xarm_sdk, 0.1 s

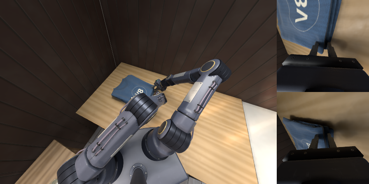R 506 -357 67, 42 36 -83, -63 -55 -55, 31. L 370 -201 67, 38 33 -86, -65 -56 -51, 31. Base. Head -20 55. Camera 40 -28 790, 54 -19 -82, -34 -94 0
right.set_servo_cartesian([505.9, -357.2, 66.9, -146.5, -0.3, -49.2])
right.set_gripper_position(237)
left.set_servo_cartesian([370.5, -200.7, 67.1, -149.6, -0.1, -49.2])
left.set_gripper_position(236)
base.move(0.0, 0.0, 0.0)
head.move(-19.9, 54.9)

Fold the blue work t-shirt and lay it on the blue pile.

right.set_servo_cartesian([494.9, -365.6, 73.7, -148.2, -0.2, -49.2])
left.set_servo_cartesian([359.8, -209.4, 74.3, -151.4, 0.1, -49.2])
base.move(0.1, 0.0, 0.0)
